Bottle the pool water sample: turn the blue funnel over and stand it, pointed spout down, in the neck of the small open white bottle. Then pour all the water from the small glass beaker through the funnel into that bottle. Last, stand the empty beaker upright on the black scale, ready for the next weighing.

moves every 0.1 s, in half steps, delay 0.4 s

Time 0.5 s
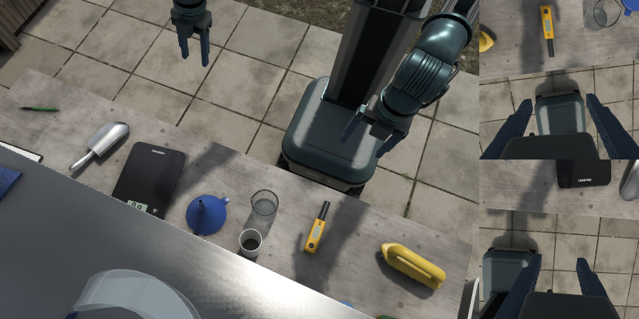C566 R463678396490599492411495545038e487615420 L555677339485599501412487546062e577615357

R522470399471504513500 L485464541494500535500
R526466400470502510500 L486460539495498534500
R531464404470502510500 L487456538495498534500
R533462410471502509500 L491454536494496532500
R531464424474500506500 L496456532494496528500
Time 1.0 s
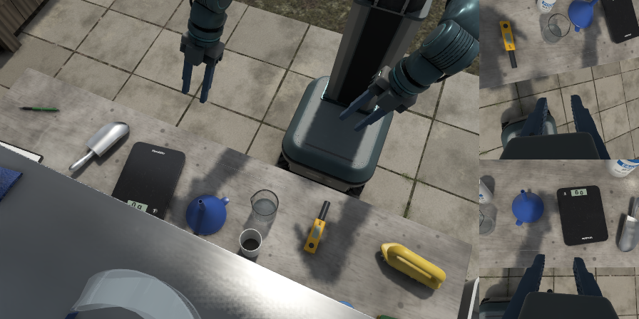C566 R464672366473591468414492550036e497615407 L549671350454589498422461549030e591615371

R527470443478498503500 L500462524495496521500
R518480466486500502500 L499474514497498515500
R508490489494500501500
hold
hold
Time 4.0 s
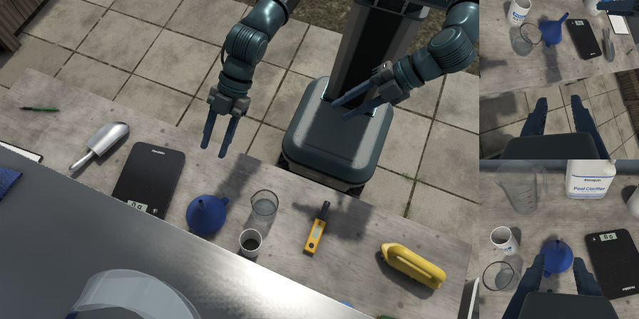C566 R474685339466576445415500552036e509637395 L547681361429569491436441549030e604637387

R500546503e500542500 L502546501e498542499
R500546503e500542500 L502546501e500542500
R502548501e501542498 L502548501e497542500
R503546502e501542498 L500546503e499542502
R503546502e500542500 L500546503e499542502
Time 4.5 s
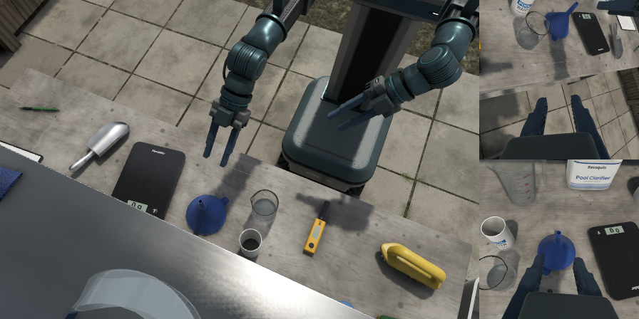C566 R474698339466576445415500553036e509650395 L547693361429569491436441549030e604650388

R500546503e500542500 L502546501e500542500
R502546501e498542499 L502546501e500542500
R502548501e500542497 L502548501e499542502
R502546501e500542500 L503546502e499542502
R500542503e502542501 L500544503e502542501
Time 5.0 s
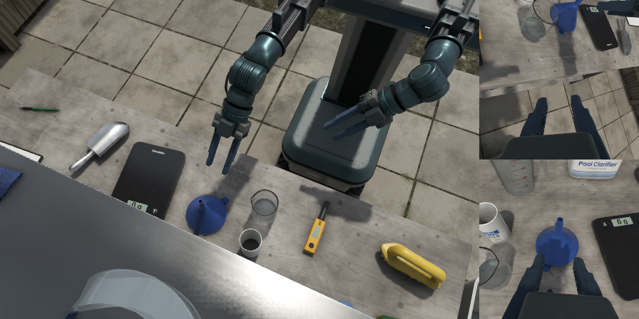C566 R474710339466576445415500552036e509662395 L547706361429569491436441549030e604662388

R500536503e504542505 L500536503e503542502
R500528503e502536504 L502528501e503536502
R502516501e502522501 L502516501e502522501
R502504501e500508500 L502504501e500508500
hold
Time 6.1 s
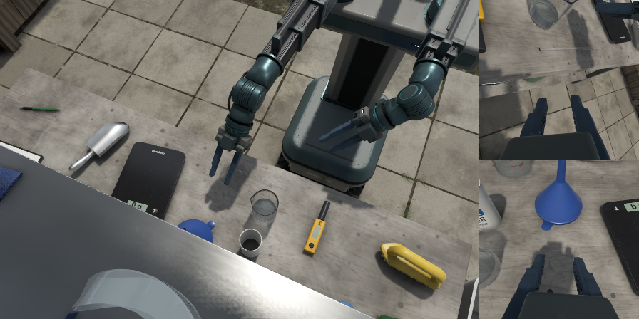C566 R474727339465575444415500552036e509680395 L547723361427568491437440550030e605680388

R474498454500498500500
R472496450
R474496451499498502500
R474496451499496502500
R474496451
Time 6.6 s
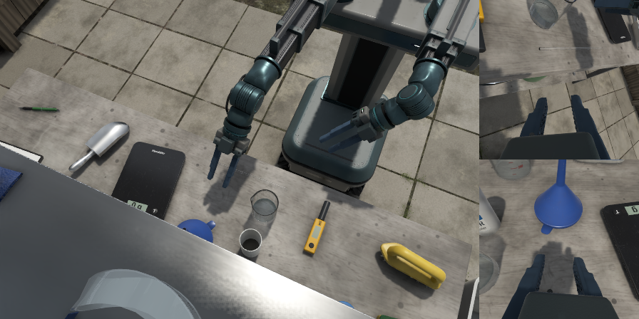C566 R472727335465575444415500552036e507680392 L547723361427568491437440550030e605680388

R474496451500498500500
R474496451
R474496451500498500500
R473496448
R472496450500500500490
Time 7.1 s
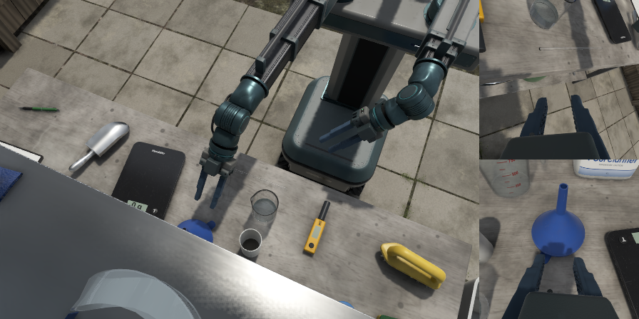C566 R464727321467575443414500550036e499680378 L547723361427568491437440550030e605680388

R473496453
R477496456
R485494469
hold
hold
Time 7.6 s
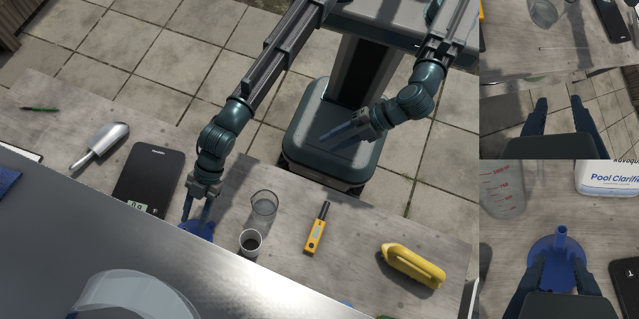C566 R456727306467575443413500549036e490680364 L547723361427568491437440550030e605680388

R502496504500500500474
hold
hold
hold
hold
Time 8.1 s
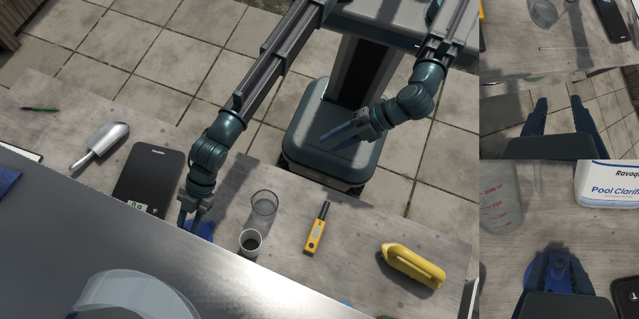C566 R452727300467575443413500549026e487680357 L547723361427568491437440550030e605680388

hold
R502494501 L502496501
R502484501e499488502 L502486501e500488500
R502468501e497472500 L502468501e500472500
R500452503e500460503 L502452501e502460501
R500442503e501456506 L502444501e503456502
R502440501e502456507 L500444503e503456502
R502442501e502458504 L500444503e503458502
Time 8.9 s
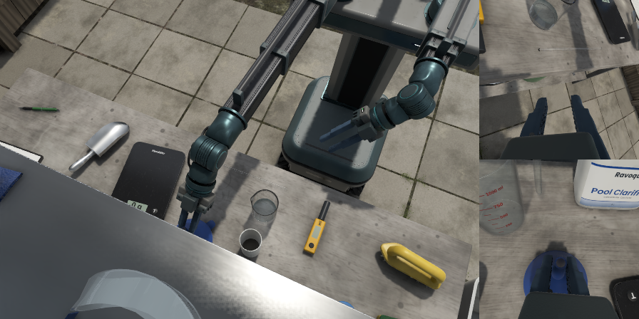C566 R452726300467575443413500549016e487679357 L547721361427568491437440550030e605679388

R502446501e499458502 L502448501e502458501
R502456501e496458495 L502458501e496458499
R502472501e496472495 L502474501e496472499
hold
hold
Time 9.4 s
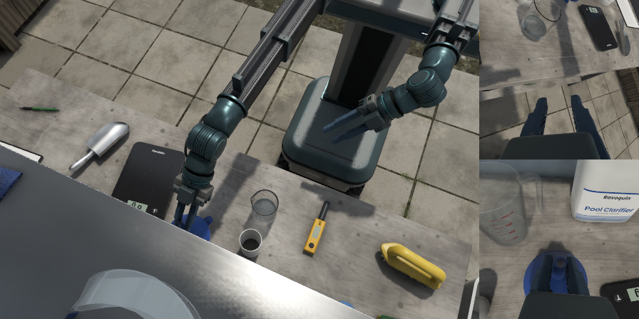C566 R452712300467574441413500549016e487667358 L547708361426567491438439550030e606667388

hold
hold
R506490502490504493500 L498492496498502503500
R513482502482506487500 L494486488495504506500
R516480502479508482500 L487482481493504510500
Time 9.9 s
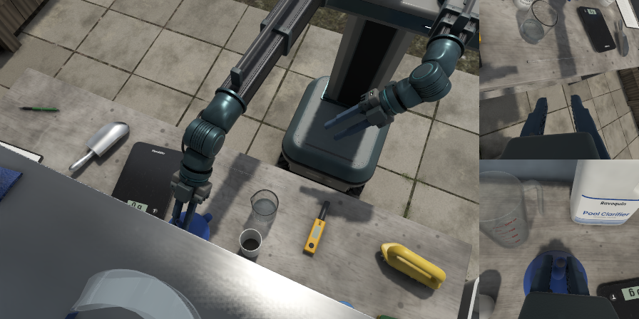C566 R452708300467575443413500549016e487661357 L547704361427568491437440550030e605661388

R517478500477510478500 L482478477492506511500
R517476500477508473500 L480476473492508511500
R518476499477506473500 L480474470491508513500
R518478499478506472500 L480474470489506512500
R517478500482506470500 L480474470489506512500
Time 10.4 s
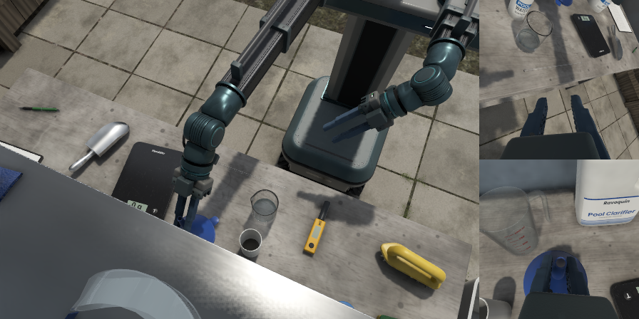C566 R455705300472571435417516553016e487661361 L544701357424564490442439554030e605661385

R517478500484504468500 L477472471489506512500
R517478500484504468500 L478472469489506512500
R519480501486504468500 L478474469489506512500
R519480501489502467500 L476472468489506512500
R517480500489502467500 L478472466489508512500
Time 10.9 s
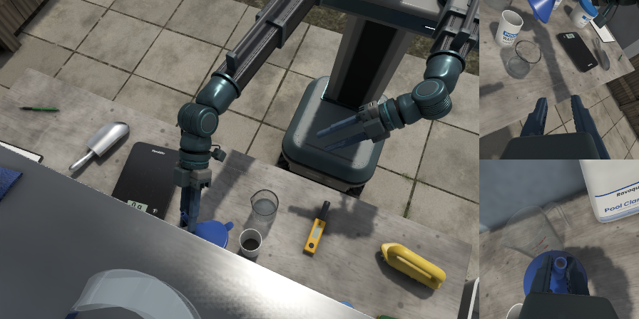C566 R459700299486562423429548552016e484661367 L538695348416554490453438563030e603661377

R517482500492502467500 L476474465487506511500
R519482501493502465500 L476474465487506511500
R518482503496500465500 L476474465487506511500
R518482503496500465500 L477474463487506511500
R519484501499500464500 L476474465487506511500
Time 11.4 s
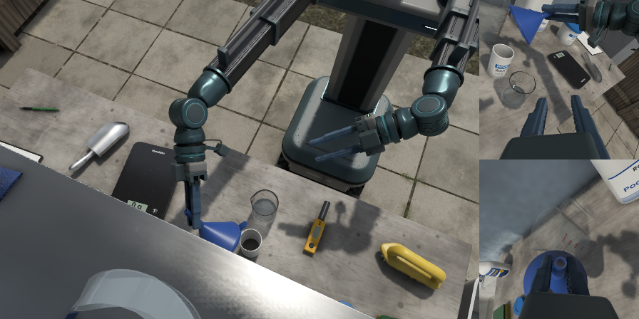C566 R464696299502555417450573547016e479661371 L531688339410544491464441572030e600661368

R519484501502498464500 L474474464487504511500
R518484503503498465500 L476476462486504509500
R518486503503498465500 L476478462486506509500
R518486503505498466500 L476478462487504508500
R518486503508498466500 L476478462487504508500
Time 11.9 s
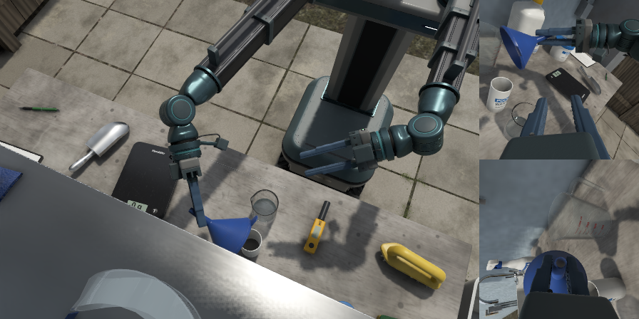C566 R469692299519550415478586546016e474661371 L524682329406534491474447581030e595661357

R516484505509498467500 L476478465486504505500
R516486505512496467500 L478482466486504505500
R519488504512496467500 L478484469489504505500
R518490503512496469500 L481486471491504506500
R516488505514496471500 L484486474490502503500
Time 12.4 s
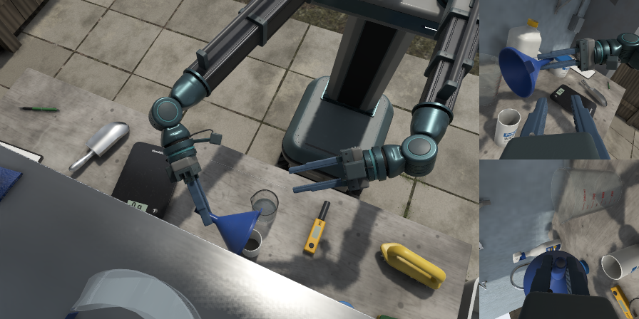C566 R473689299536544418507586550016e468661370 L516677317404525492481457588030e589661346

R514490505513498475500 L488488479492502501500
R512490504510498483500 L491490486494502501500
R508492503504498491500
hold
R502496501500500500500
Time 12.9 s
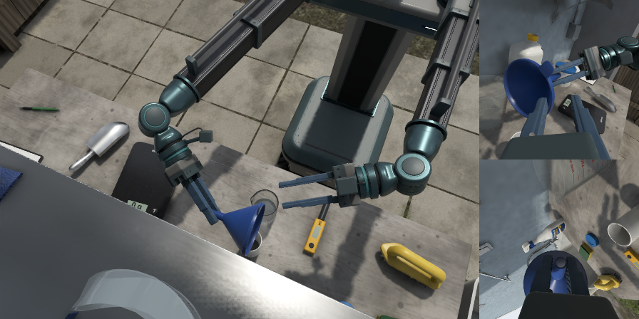C566 R477687300552541425530574561016e463661366 L511674309402521492485465593030e584661336

L502496501
hold
hold
L502494501
L502494501499500502500
hold
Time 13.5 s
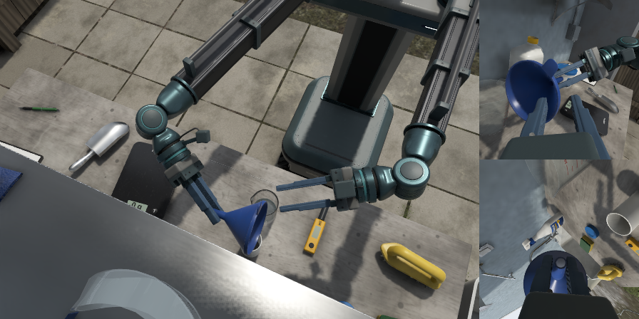C566 R479687300555541427533569564016e461661365 L509674307402520493486467593030e583661334

hold
L484502501500498497500
L466510500498498493500
L455512497496498492500
L455512497498498493490
L460512498500498493500
L466510500500498493500
L481504499
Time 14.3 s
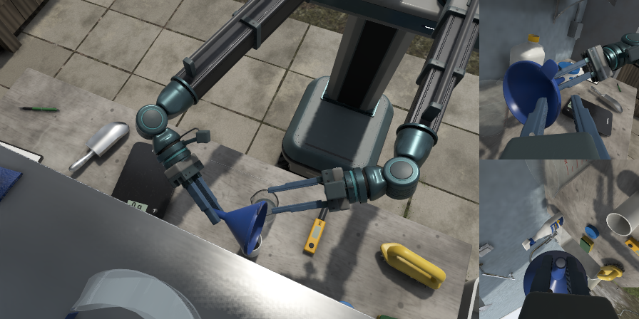C566 R479687300555541427533569564016e461661365 L504675307403523491484469594030e579661334

hold
hold
L502496504500502500480
hold
hold
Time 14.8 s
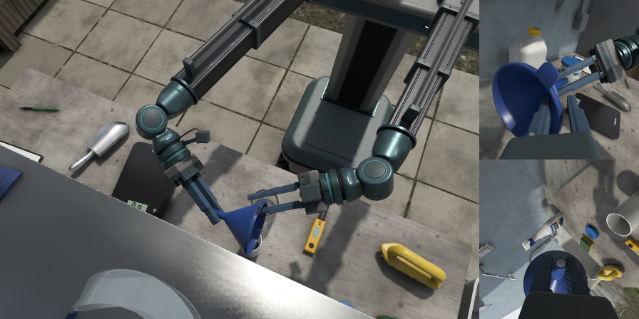C566 R478687300555541427533569564016e461661365 L495679306404528490481470594020e569661333

hold
hold
hold
R502494501499500502533
hold
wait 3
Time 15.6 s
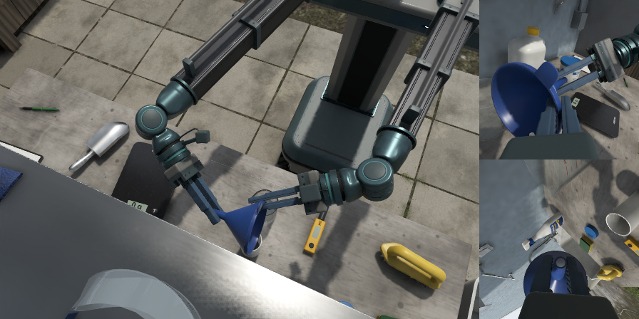C566 R478687300555541427533569564016e461661365 L495679306404528491482470594005e569661333

hold
R496492509498500499500
R487484525495500496500
R477478535491500499500 L503496502493498500500
R469474539485500504500 L504498505482498497500
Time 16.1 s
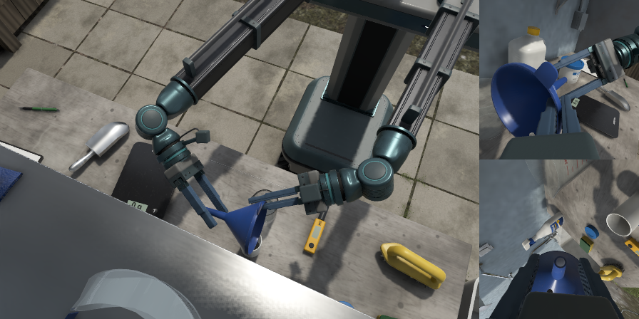C566 R478687300555541427533570564049e461661365 L495679306404528491482470594005e569661333

R472478532483502510500 L506502509475496494500
R480486520484502515500 L507502508471494492500
R487492511486502519500 L506502505470494490500
R488496506487502521500 L508504503468494489500
R489498505487502521530 L506504505467492488500
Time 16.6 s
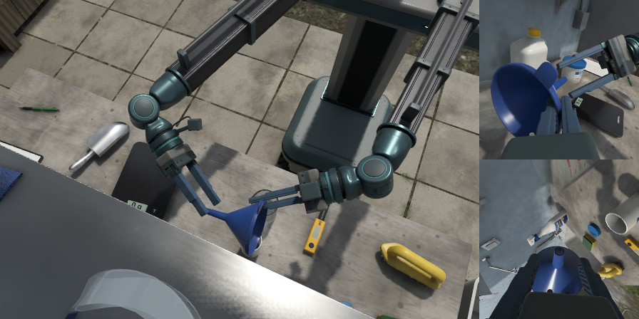C566 R473683306555536424533574559049e457661372 L495679306405528488481476595005e569661335

R491498506489502522500 L507504508468492486500
R491498506489502522500 L508504506471494486500
R491498506489500522500 L508506506472494484500
R489500505491500523500 L507508508471494482500
R489500505491502523500 L508508506471496482500
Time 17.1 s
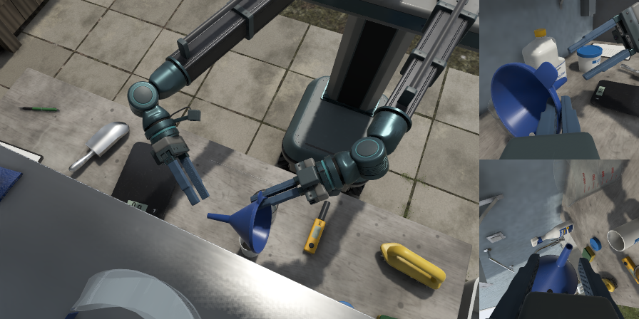C566 R469682309548534419520586547049e458661378 L497681307409532473474507596005e568661344

R491498506491502523500 L508506506473496480500
R491498506491502523500 L508508506474496478500
R491500506492502524500 L508510506475496477500
R491500506493502522500 L507510508475496477500
R491500506493502522500 L509510509476496475500
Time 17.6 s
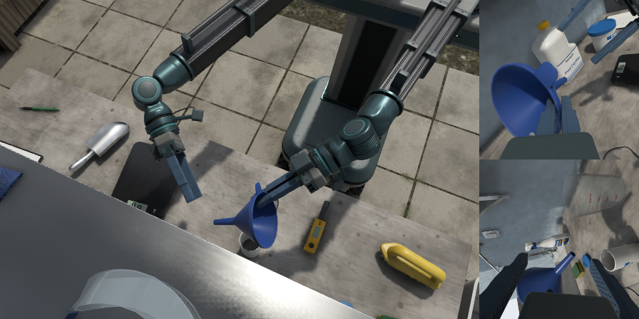C566 R465683310539535415501592539079e459661381 L498684309416536459473538589005e566661354

R491500506492500524500 L510510507477496473500
R491500506494500525500 L510512507480498473500
R489500505495502524500 L510512507480498473500
R491500506495502524500 L510512507481498471500
R491500506497500525500 L510514507482498470500
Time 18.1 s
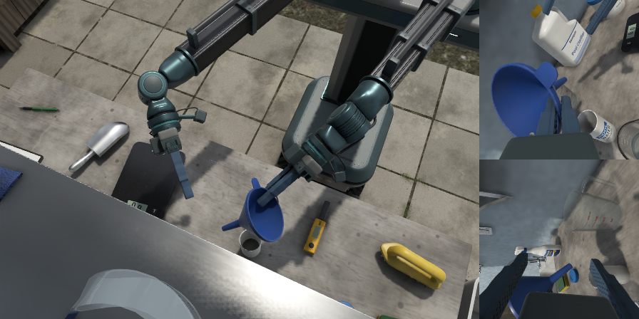C566 R462684312530537412480593532079e462661385 L500687310427542446482564575005e563661362

R491502506497500525500 L509516509484500468500
R491502506498500523500 L509516509486500468500
R491500506498500523500 L511514508488500469500
R492500507497500520500 L510514510488502469500
R494500505500502517500 L510514507491502471500
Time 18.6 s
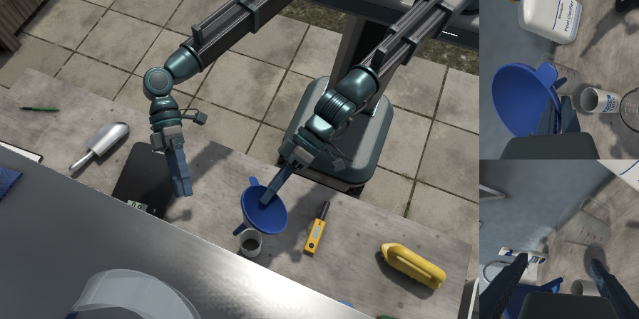C566 R459685313521538410459587528079e464661387 L502692312440549437500579561005e557661369

R495498504499500514500 L508510506495502476500
R498496503499500509500 L505506506498502486500
L505500504499500494500
hold
L502496501
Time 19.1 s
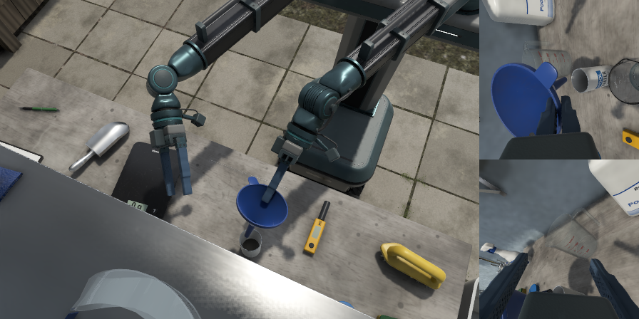C566 R456687314513541409442577527079e467661388 L504697314455557431525582552005e551661373

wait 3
R503496500
hold
R504498501
hold
hold
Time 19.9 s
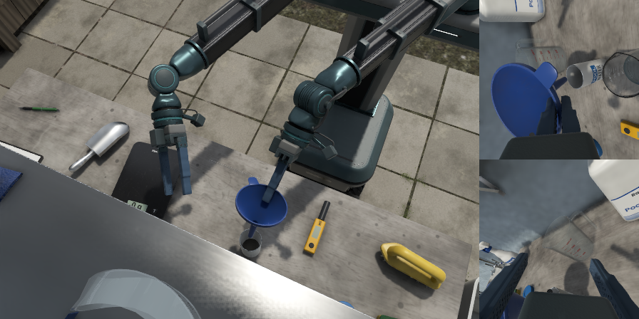C566 R455687314511541409439575526079e467661389 L505698315459559431531581551005e549661374

R502496501 L500512493506502495500
L498530486515502489500
L494538478521502485500
L490538476521502485500
L490536480522500487500
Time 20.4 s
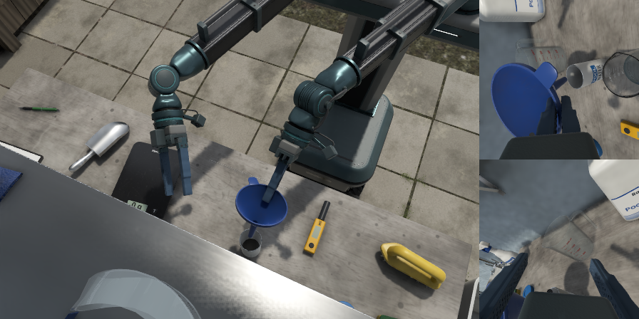C566 R456687314511541409439575526079e467661389 L505698315459559431531581551005e550661374

L492532484522500487500
L495526486520500490500
L497520490517500490500
L498516496513500492500
L500512497512500494500
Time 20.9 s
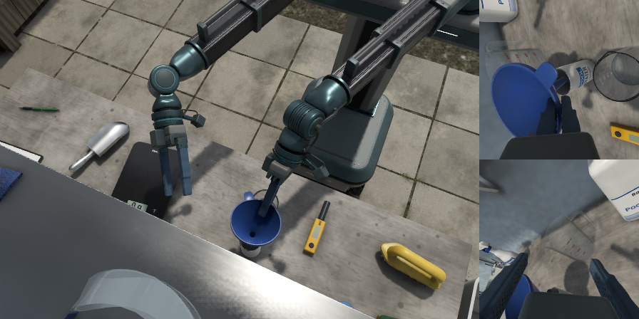C566 R455687314511541409439575526079e467661389 L502708309466575444541566563005e542661361

L500510497510500493500
L500508497509500494500
hold
L503498502
L503496502500500500500
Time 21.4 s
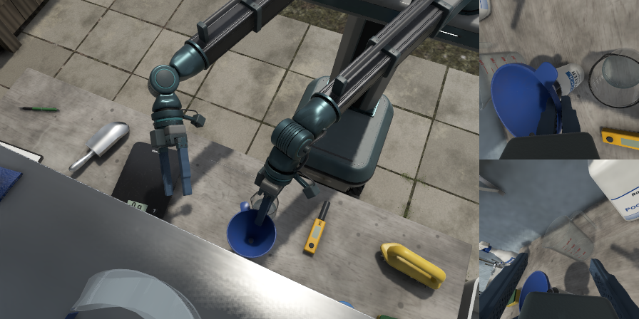C566 R455687314511541409439575526079e467661389 L501715306474586456546551572005e536661351

hold
L502496501500500500525
R503496502
R508496506500500503500 L502494501499500502500
R525500516500502510500 L503484502491500506500
